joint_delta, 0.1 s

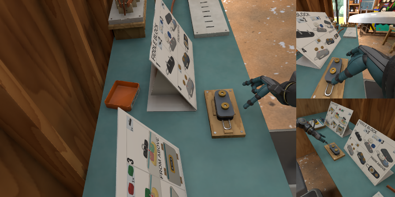R joints -109 50 -86 111 -6 60 148, 441 121 136, 68 -15 -72, -21 -98 0, 58, tips 13 -10 104, 13 86 105, 5 37 63. Torso joints 463. Base. Camera 675 615 724, 10 -65 -76, -99 -2 -12

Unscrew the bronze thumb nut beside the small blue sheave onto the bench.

R532541527500512465536483t500512501i500488500m500500500
